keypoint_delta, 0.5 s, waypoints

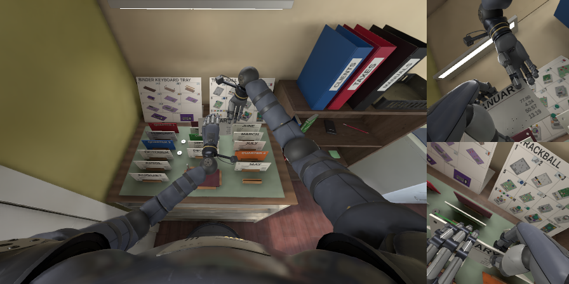R 78 498 485, -17 86 -49, 1 50 87, 2, tips 16 38 124, 22 55 126, 5 56 125, -13 49 122, -28 51 109. L 14 524 470, 10 52 85, 1 85 -52, 86, tips 15 5 124, 21 -96 125, 4 -96 125, -13 -95 121, -28 -93 108. Base. Head 0 54. Camera 717, 0 81 58, 100 0 0

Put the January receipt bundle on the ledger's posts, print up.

R500501500500490485500508515t500491500i500509500m500508500r500513499l500513500 L500500500500487508500513492t500496501i500501500m500499500r500502500l500500500 B500500500
